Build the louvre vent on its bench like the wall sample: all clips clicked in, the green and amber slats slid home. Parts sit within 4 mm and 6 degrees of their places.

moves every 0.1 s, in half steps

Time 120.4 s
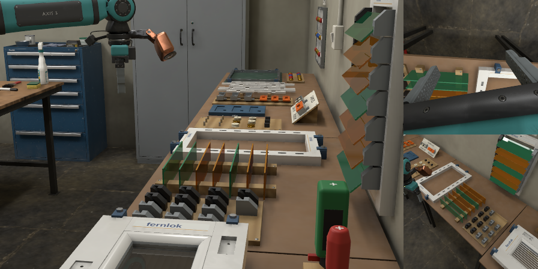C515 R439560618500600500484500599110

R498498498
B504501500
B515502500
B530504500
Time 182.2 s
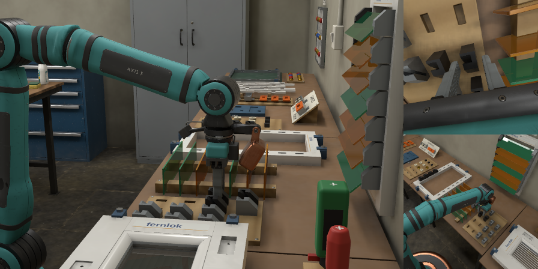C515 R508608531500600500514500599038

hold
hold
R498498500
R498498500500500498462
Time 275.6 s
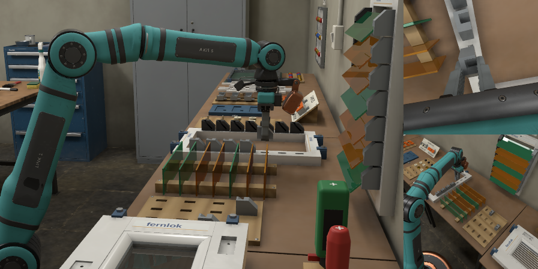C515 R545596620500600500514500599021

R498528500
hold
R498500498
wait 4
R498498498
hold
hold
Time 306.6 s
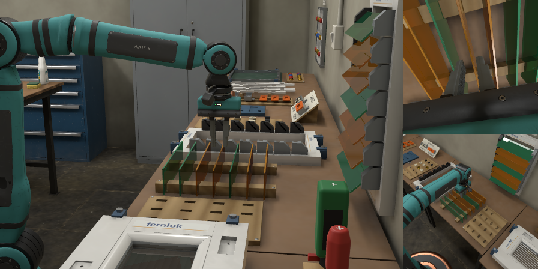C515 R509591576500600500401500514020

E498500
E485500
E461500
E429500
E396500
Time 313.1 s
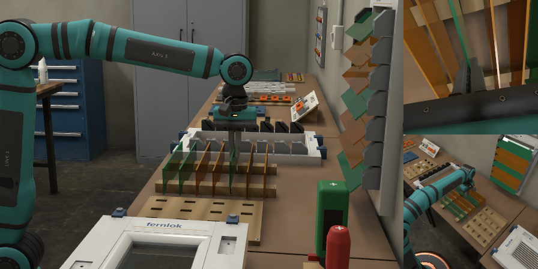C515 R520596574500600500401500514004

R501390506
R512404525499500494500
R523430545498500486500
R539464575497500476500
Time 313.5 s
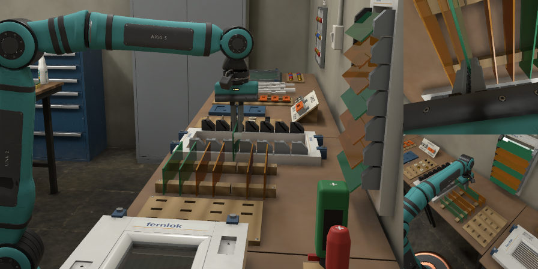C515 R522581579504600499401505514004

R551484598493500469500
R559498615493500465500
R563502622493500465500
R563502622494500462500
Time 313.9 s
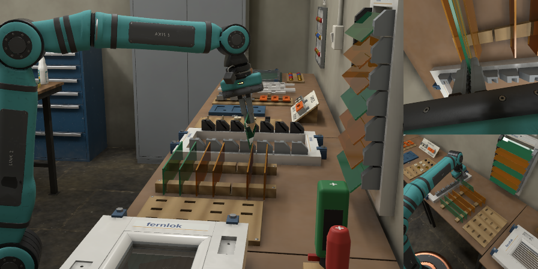C515 R531580596522597495404522514004

R561502622494500462500
R561502622494500462500
R562502622494500462500
R562500622494500462500
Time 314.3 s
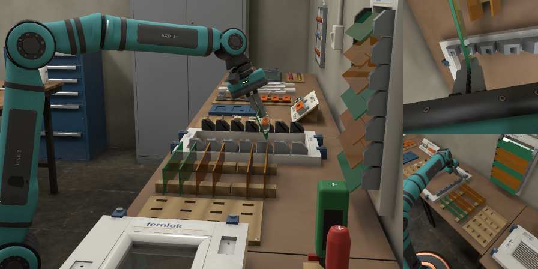C515 R543581617542590490411543514004

R562500622494500462500
R562498622494498462500
R562502618494498464500
R555516599495498468500
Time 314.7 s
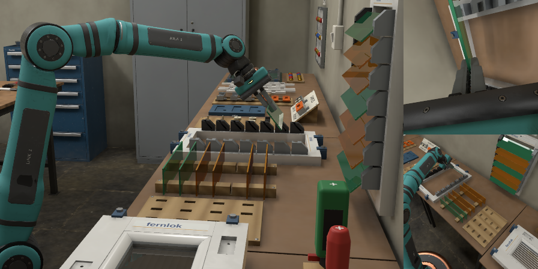C515 R555581641563577486424564511004

R546532576496500476500
R533542541498500484500
R521540519
R508526501
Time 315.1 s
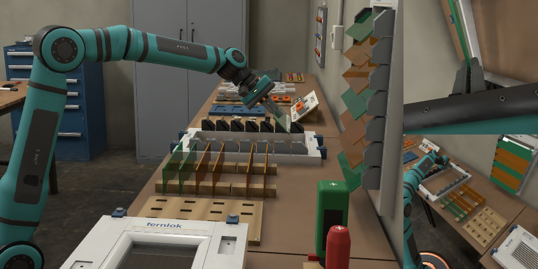C515 R561588649569571485430571510004

hold
hold
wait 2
R499500496500500502500
R501502496
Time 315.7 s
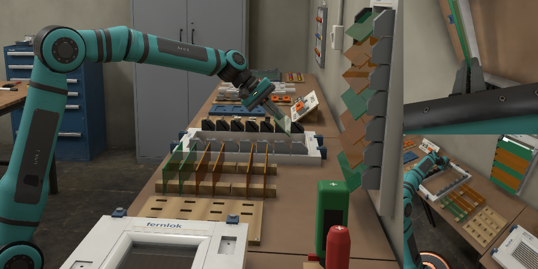C515 R561590649569571485430570510004

R506504497
R506504501
R505502503
R504500501
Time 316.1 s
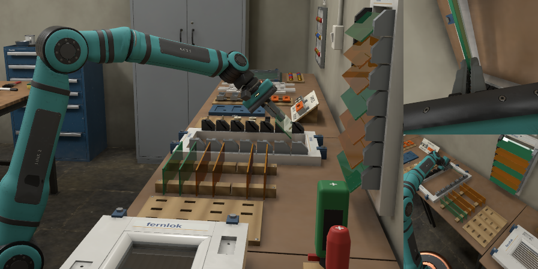C515 R563591649568571485429570510004

R504500499
R505504495502498500500
R509508493504496499500
R511512490504496499500
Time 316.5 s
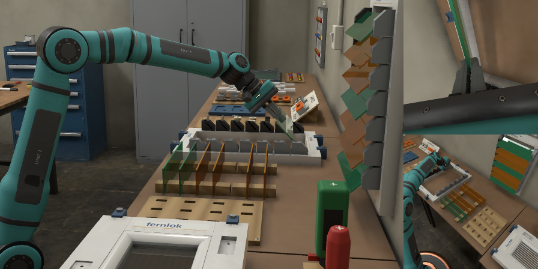C515 R564592649569571488430570511004

R513512490502496500500
R507510493
hold
hold
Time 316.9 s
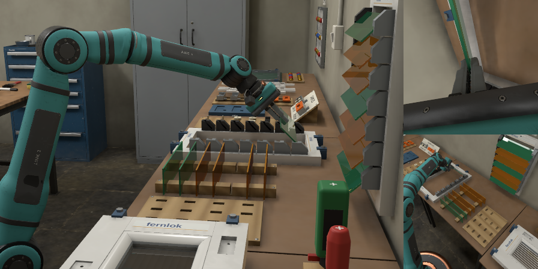C515 R565593648570571492430571511004

hold
R492494497
R484484498
R474474500
R470468502
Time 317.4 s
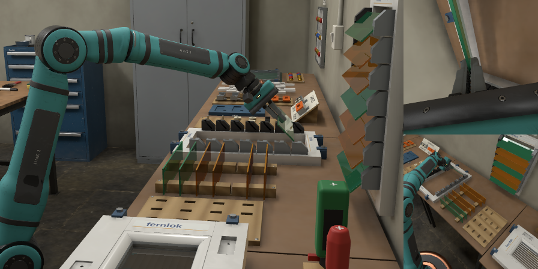C515 R564592648569571490429570510004

R472470502496504501500
R480480501494506501500
R490490501
R496494499
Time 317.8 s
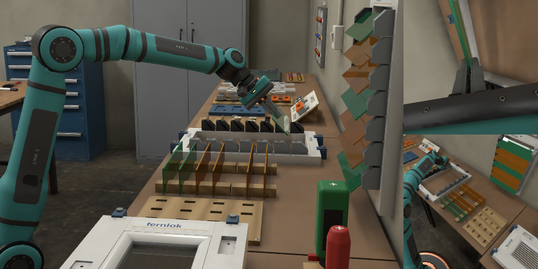C515 R560588649569571486429570510004

hold
hold
hold
R504502497
R510508496
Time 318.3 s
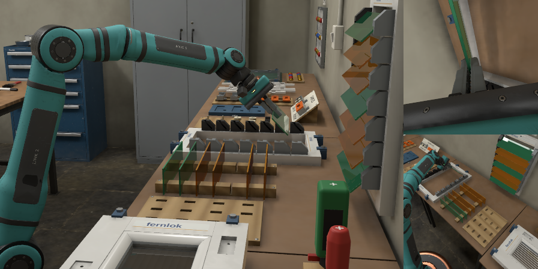C515 R560588649569571486429570510004

R514510496
R512508496
R506504499
R504500501
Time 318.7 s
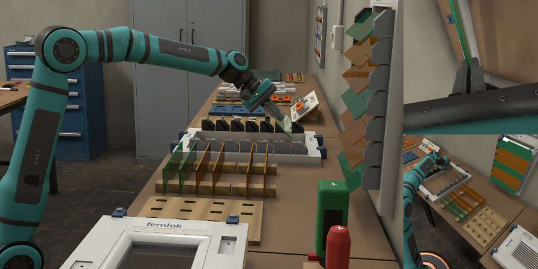C515 R562591649569571486429570510004

R503500504
R504500501
R506504497
R509506493502498498500
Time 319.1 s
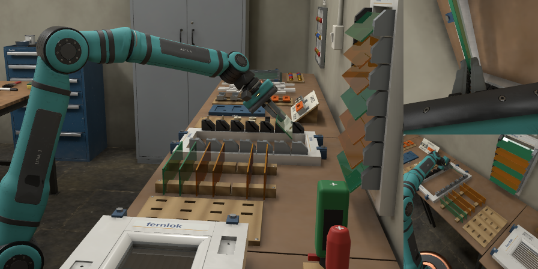C515 R563591650569571486429570510004

R511510490504496499500
R510512488504496499500
R509510491
hold
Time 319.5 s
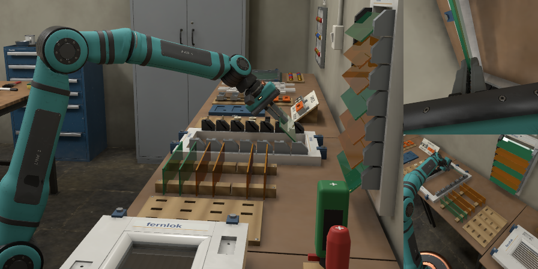C515 R565593648570571491430571511004

hold
hold
R490492500
R482484501
R472474502
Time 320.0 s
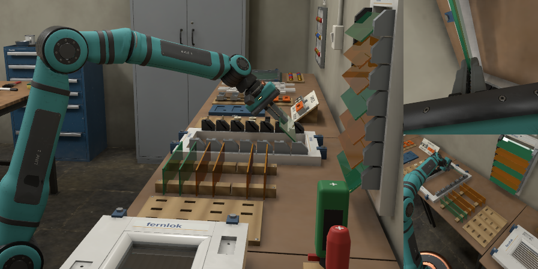C515 R565592648570571490430570510004

R470468502498502500500
R474470502496504501500
R480480501494506501500
R490490500
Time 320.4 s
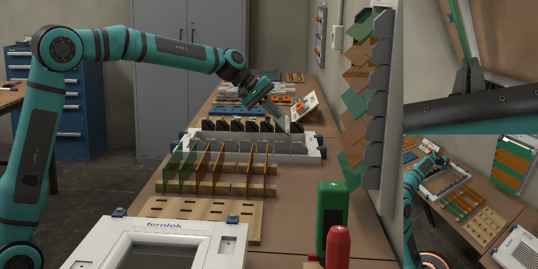C515 R560588649569571487429570510004

hold
hold
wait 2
R504502497
R510508496
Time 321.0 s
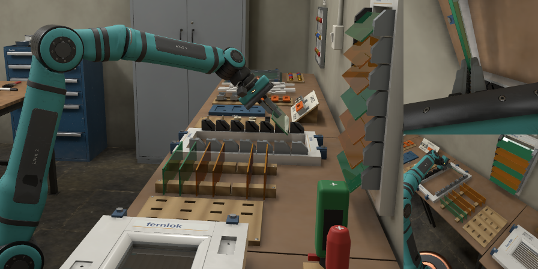C515 R560588649569571486429570510004

R514512496
R512510496
R508504499
R504500501
